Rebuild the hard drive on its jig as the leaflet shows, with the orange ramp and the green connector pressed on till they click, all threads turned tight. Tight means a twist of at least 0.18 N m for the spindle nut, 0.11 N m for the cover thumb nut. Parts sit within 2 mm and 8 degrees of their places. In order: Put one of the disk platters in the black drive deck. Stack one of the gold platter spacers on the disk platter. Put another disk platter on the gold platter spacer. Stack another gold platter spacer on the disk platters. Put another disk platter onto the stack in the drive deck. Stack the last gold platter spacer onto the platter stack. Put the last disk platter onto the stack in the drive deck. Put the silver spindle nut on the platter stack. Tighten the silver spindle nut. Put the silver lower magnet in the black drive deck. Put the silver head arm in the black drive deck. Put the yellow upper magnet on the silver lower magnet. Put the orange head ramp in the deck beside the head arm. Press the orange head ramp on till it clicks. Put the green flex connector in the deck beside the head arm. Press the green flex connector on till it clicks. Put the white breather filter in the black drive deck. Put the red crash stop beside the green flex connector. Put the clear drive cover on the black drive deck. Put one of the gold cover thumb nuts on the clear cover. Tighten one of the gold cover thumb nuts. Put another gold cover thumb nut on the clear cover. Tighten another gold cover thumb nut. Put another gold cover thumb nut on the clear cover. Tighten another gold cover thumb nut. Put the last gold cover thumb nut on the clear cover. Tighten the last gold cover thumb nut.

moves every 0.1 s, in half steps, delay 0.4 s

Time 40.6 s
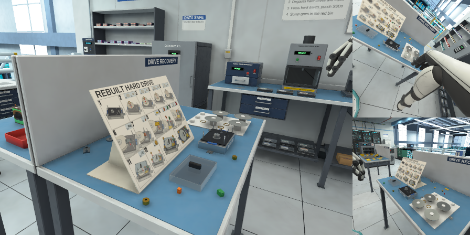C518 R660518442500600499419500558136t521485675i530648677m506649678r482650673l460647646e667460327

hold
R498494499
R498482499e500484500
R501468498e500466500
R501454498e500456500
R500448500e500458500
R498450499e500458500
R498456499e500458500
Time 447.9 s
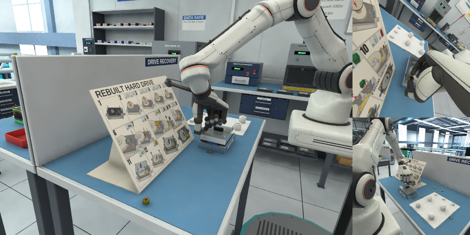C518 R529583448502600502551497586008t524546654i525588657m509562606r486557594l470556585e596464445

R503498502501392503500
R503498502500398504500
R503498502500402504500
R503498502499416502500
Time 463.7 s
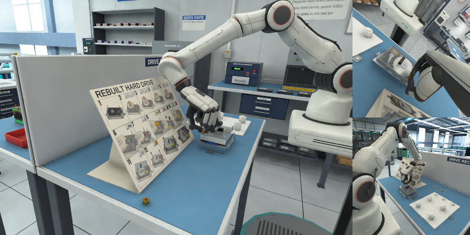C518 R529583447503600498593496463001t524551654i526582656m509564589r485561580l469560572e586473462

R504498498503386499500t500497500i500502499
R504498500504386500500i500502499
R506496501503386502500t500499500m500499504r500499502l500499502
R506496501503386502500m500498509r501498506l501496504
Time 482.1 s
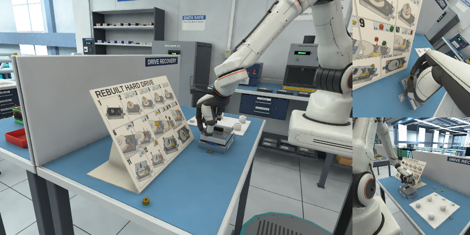C518 R529583449500600503472497596008t524546655i526588656m509562604r486557592l470556583e614449447

R507500500497462501500
hold
hold
hold
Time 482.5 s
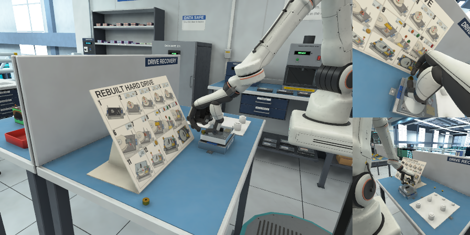C518 R529583449498600502413497549008t525545655i525588657m509562605r486557593l469556584e626441456

hold
Rt500505500i501495500
hold
Ri500495500
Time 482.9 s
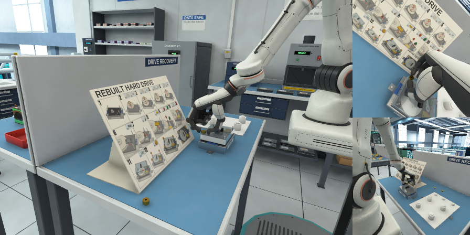C518 R529583449498600501406498534008t524545655i525588657m509562605r486557593l469556584e628440458

Rt500498500i500499500
Rt501505497i501493497m500500498r500501498l501500499
Rt502513493i503487492m500500495r500500496l501500496
Rt502519491i503481489r500500496
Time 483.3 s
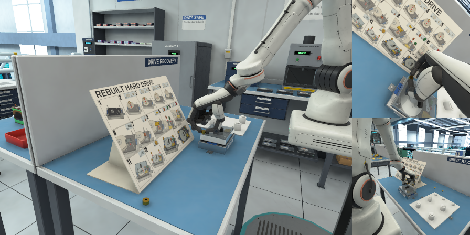C518 R529583449497600501406497534003t524549655i525584657m509562605r486557593l469556584e628440458

Rt502517492i503483490m500500495r500500496l501501496
R502496501502516501500t502518492i504482490m500500496r500500496l501501496
R501496503501552503500m500500496r500501496
R502498501499582502500m500500496r500501496l500501497
R500498500500598500500i501482490m500500496r500501496l500501497
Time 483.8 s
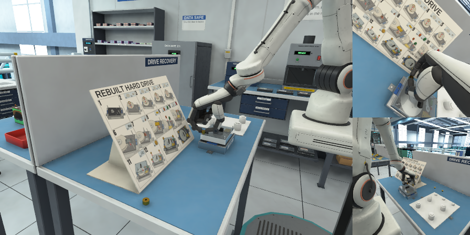C518 R529583449498600501406498534000t525551653i525583656m509562600r486557589l470556581e628440458

R501498498499604497500m500500496r499501496l500501497
R501500498499606497500m500500496r499501497l500501497
R503500499499606497500
R501500498499606497500m500502498r500502498l500501498
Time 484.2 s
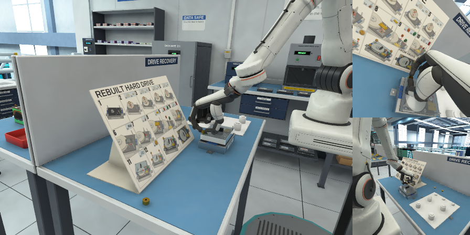C518 R529583449497600502430496571000t525550654i529582656m509562595r486558585l470557576e625442454

R500500500499604497500
R500500500498604499500
R500500500498604499500m500501499r499502499
R499500502498606499500
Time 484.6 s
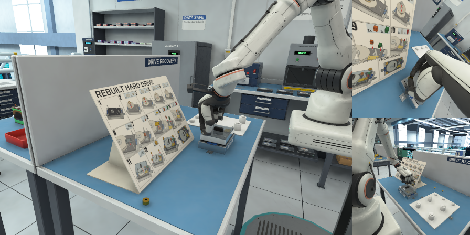C518 R530583449499600503502497600000t525550655i526582657m509562591r486558581l469559573e610452445

R499500502497606501500
R499500502497606501500
R498500503496604500500
R498500503496604500500
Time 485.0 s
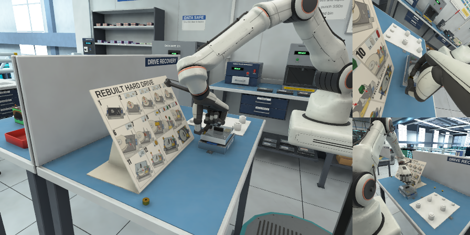C518 R530583448502600503572496569001t525550655i526582657m509564589r486561579l469559572e595465445

R498500503497594501500
R500500504497558501500
hold
hold
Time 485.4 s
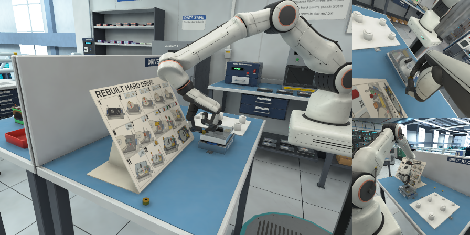C518 R529583448504600501600496496001t524550654i526582657m509564589r485561579l469559572e586474454

hold
hold
R501500503501496503500t502513494i503487493
R501500503501490503500t501504498i501496498
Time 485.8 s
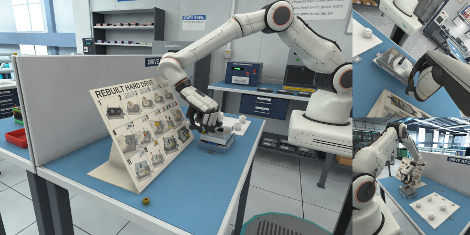C518 R529583448504600499592496461001t524550654i526582657m509564589r485561579l469559572e586473462

R501500503500480500500t500499500i500501500
R502500504500464500500t499498500i499501500
R503500502502430501500t499497500i499501499
R504500500502400501500t500497500i500501499
R506498499502390501500t500497500i500502499
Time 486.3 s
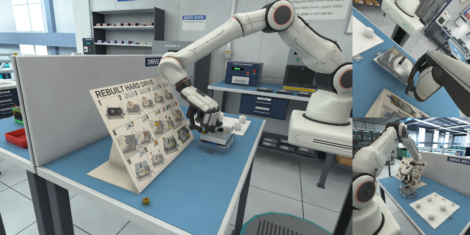C518 R529583448503600499594497466002t525550654i526583657m509564589r485561579l469559572e586473460

R506498501503386499500i500502500
R505496503504386500500t500499500i500502500m500499503r500499502l500499502
R504496500504382500500m500498509r501498506l500498505
R503496502503384502500m500497511r501495507l501496506
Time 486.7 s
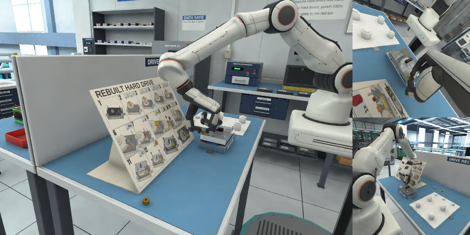C518 R529583448503600499599497513006t524548654i525585657m509564589r485561579l469559572e586473454

R503496502503384502500m500498510r501498508l501498507
R503496502503388502500m500500507r500500505
R503496502503386502500m500500503r499501505l501501504
R502498504501388503500m499501503r499500503l501500502
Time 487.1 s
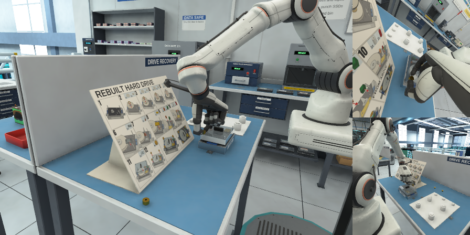C518 R529583448502600501555498583008t524546654i525588657m509563593r486560582l468558574e597463445

R503498502501390503500r500500503l501500502
R503496502501398503500r500499502l500499502
R504496500499406502500
R504498500499426502500t500501500
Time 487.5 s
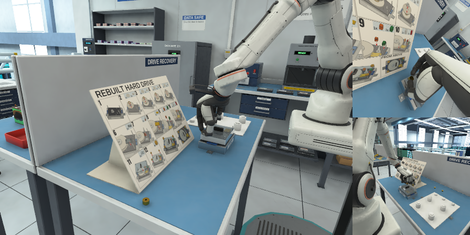C518 R529583449500600503462497593008t524545654i525588657m509561603r486558591l469556582e617446449

R506500501499462502500
Rl501500500
hold
hold
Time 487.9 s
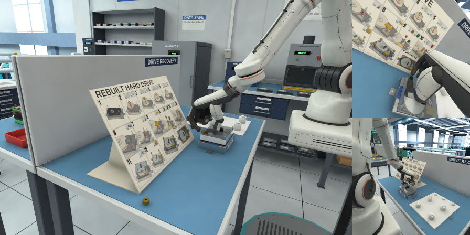C518 R529583449498600502410497543008t524545654i525588657m508562605r486557593l469555584e628440457

hold
Rt500504500i500495500
hold
Rt500504500i500495500
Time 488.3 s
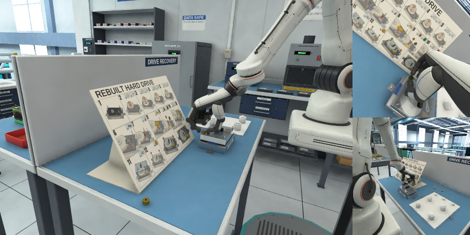C518 R529583449497600502406497534007t524546654i525588657m508562605r486557593l470555584e628440458

Rt500498500i501495500
Rt500505497i501493496m500500499r500500499l500500499
Rt502515492i503484491m500500496r500500496l500501497
Rt503525487i504477485m501500495l501501496
Rm500500495r500500496l501501496
R503498499499512502500t503524488i504477486m500500496r500500496l501501496
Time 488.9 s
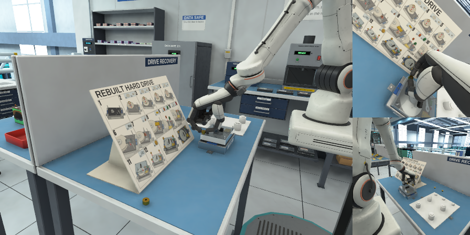C518 R529583449497600501406497534003t524549655i525584657m508562605r486557593l470555584e628440458

R501498498499546502500m500500496r500501496
R501498498498576499500i503476485m500500496r500501496l501501497
R501498498498592499500t504524487m500500496r500501496l500501497
R501500498501602498500m500500496r500501496l500501497
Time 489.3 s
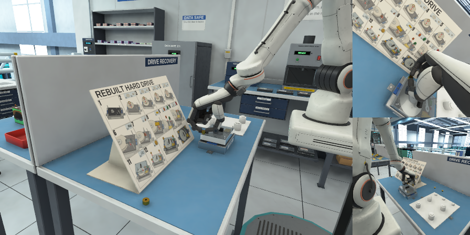C518 R529583450497600501406497534000t525551653i528582656m509562600r486557589l470556580e628440458

R502500497501608498500m500500496r500501496l500501497
R501500498499612497500
R501500498499614497500i505477485m500501497r499502498l500501498
R501500498499612497500
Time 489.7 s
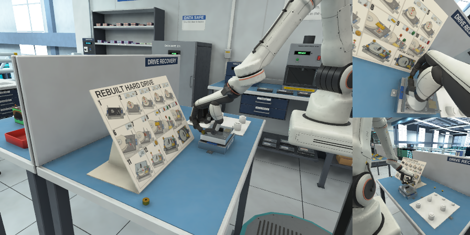C518 R529583449497600502433497574000t523551654i526582657m509562595r486558584l470558576e623443452

R498500499498614499500
R498500499498616499500m500501500r500502499
R497500501497614498500
R499500502496614500500
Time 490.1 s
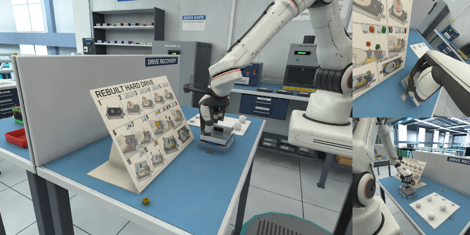C518 R530583449500600504510496599000t523551654i526582657m509562590r486559581l469559573e606455444

R500500500497584501500t508525487
R500500500498540499500
R503500499498510499500
hold
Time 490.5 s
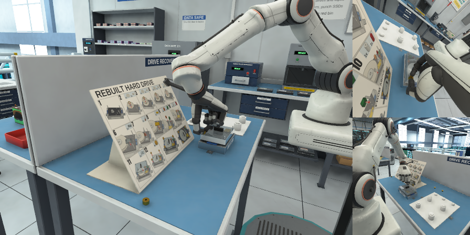C518 R529583448503600503582496558001t521551654i526582657m509564589r486561580l469559572e591469447

hold
R500502500500534500500t511525486
R500502500500564500500
R500500504498550499500
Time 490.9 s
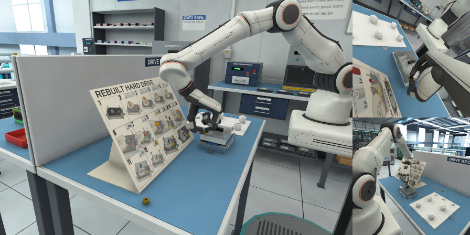C518 R529583448504600501597496523001t519551654i526582657m509564589r486561579l469559572e587473452

hold
hold
Rt512525486i504478487
hold
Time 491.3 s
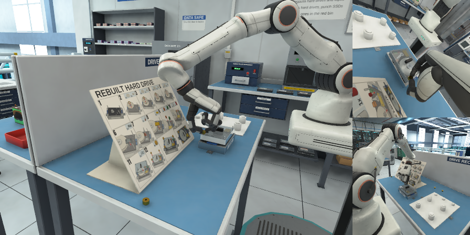C518 R529583447504600501600496500000t520551654i526581656m509564589r486561579l469559572e586474455

hold
Rt507513494i502488494
Rt499500500i500499500
Rt500499500i500501500
Rt500498500i500502500
Rt501498500i500502500
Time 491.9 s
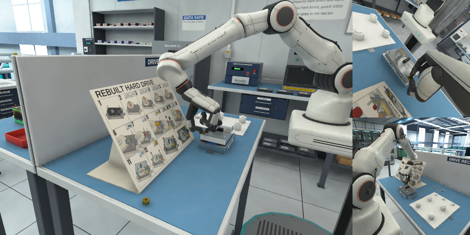C518 R529583447504600499600496493000t519551654i526581656m509564589r486561579l469559572e585474456

Rt501497500i500502500
Rt503494500i499505500m500499506r500497504l501498504
Rt504496500i498506500m500499508r500496505l500498504
Rt504498500i499504500m500500508r500497509l501497508
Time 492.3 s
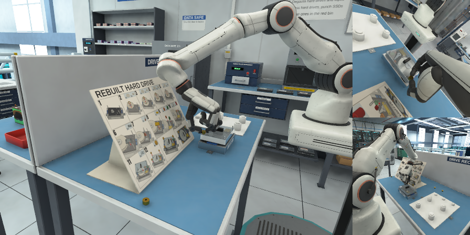C518 R529583448504600499600496492003t518549654i526584656m509564589r486561579l469559572e585474457

Ri499501500m500500508r500499506
Ri500499500m500499507
Rm500500503r500500503l500500502
R503492499m500500503r500500503l500500503
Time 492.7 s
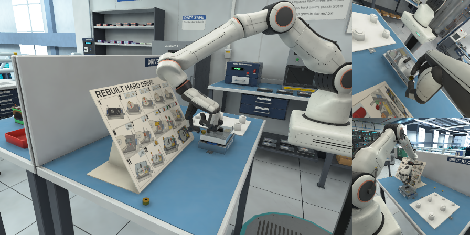C518 R529583448504600499600496492011t522544654i525590656m509563596r486558584l469557576e585474457

R503482499t501500500m500500503r500500503
R503474507499504502500r500500503l501500502
R507472516498508503500l501500502
R509474534495514504500
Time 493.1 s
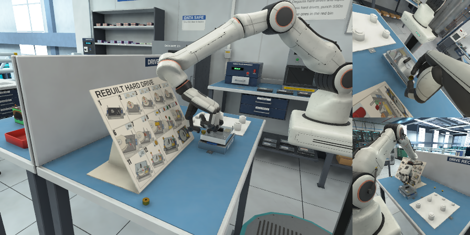C518 R529583448504600499600496492010t524544654i525590656m509562602r486557590l469556581e585474457

R513478555490522505500
R511484570487528506500
R506490574489530507500
R498496572489528507500
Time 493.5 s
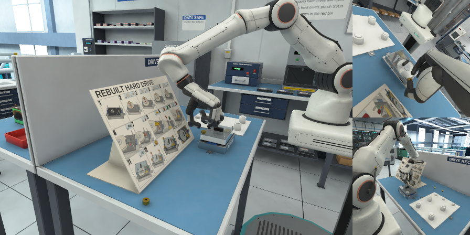C518 R529578450502600498599498488010t524544654i525590656m509562605r486557594l470556585e587471458

R490500574489530507500
R479504576489530507500
R469510577487532506500
R461514575487532506500
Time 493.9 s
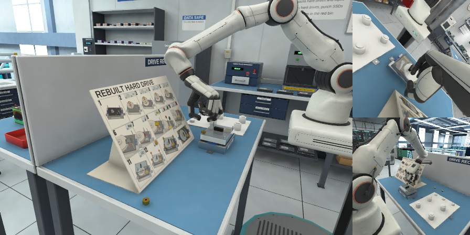C518 R530576464496599490595500468010t524544654i525590656m509562605r486557594l470556585e592465469

R454518575489532507500
R447522573489532510500
R445524569489530510500
R441526569491530511500
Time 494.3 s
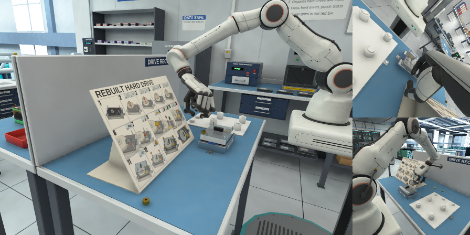C518 R522578482488597481583499444010t524544654i525589656m509562605r486557594l470556585e590470484

R436530569491532511500
R438532565493530512500
R445530555494526510500
R452526543496522510500
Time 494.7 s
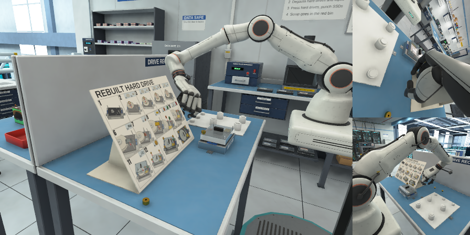C518 R510582495480595477569497428010t524544654i525589656m509562605r486557594l470556585e587480493

R462524535497518508500
R476514520497510508500
R489506510
hold
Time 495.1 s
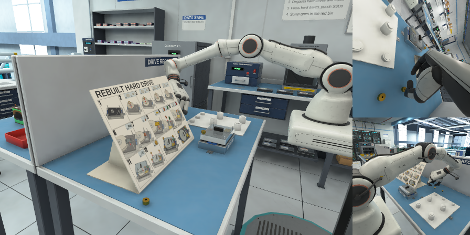C518 R497589508471593477553495415010t524544654i525589656m509562605r486557594l470556585e583497503

R501498498
hold
hold
hold
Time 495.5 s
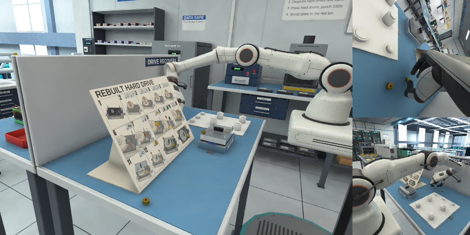C518 R492592512466591477548495412010t524544654i525589656m509562605r486557594l470556585e582507507

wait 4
R497508493
R490520489503502499500
R494522491
R499512497
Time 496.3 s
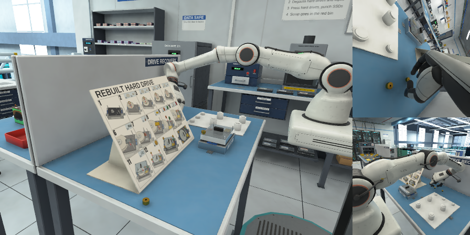C518 R492592512466591477548496412010t524544654i525589656m509562605r486557594l470556585e582506507

R502502501499500502500
hold
hold
hold
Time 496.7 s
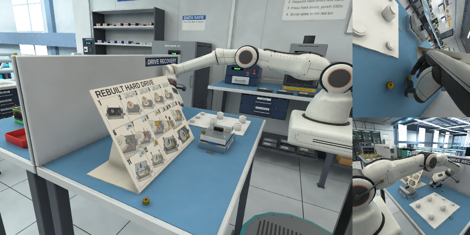C518 R490596511466592479547497412010t524544654i525589656m509562605r486557594l470556585e581509506

hold
Rt500505500i500495500
hold
Ri501495500
Rt500502500i501495500
Rt500502500i501495500
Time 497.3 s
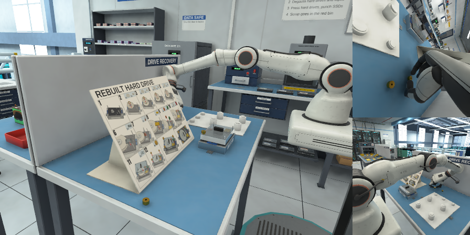C518 R490596511466591478547496412010t524544654i525589656m509562605r486557594l470556585e581510506

Rt500502500i500495500
Rt500500499i500498499
Rt500502498i500497497m500500497r500500498l500500498
R503494499t501504498i501495497m500500496r500500496l500500496
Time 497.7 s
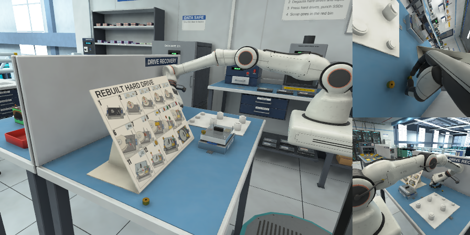C518 R490596511466591478547497412002t524549654i526584657m509562605r486557594l470556585e581510506

R503486499i501496499m500500496r500500496
R507478497500496500500t501505499m500500496r500501496l501501497
R513474494502488501500t501506498i501495498m500500495r500501496l501501497
R522476488503476502500r500500496l501501497
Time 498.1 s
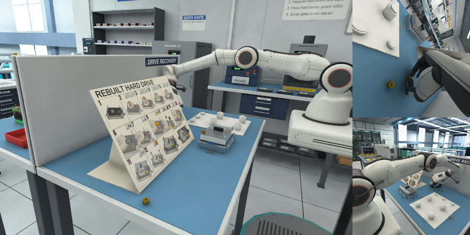C518 R490596511466591478547497412001t524549654i526581656m509562605r486557593l470556585e581510506

R532478480503462502500t500506497m500500496r500501496l500501497
R542482474505448503500t501508497i501493497m500500496r499501496l500501497
R545480474505438503500i501493496m500500496r499501496l500501497
R547478473505432503500t501509496i501492496m500500496r499501496l500501497
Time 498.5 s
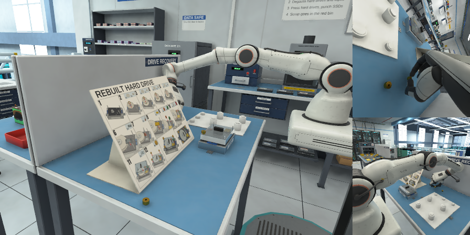C518 R491593510466591477551497414001t525549655i526581657m509562599r486558588l470556580e581507505

R549480474506428501500t501510496i501491496m500501497
R550478477508428503500i502490495r500502498
R551480478508426503500t501511495
R555478480508426503500i502489494
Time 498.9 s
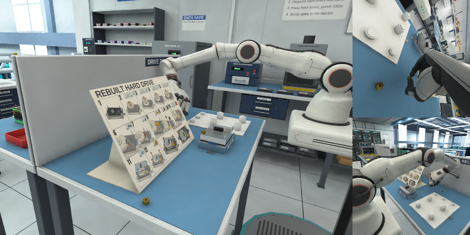C518 R499588505472591469578502437001t524549655i526581657m509562594r486559583l469558576e580503501

R557478481507426504500t502512494m500501499l500500499
R556476485506428506500
R558476486507428507500
R558476486507426507500
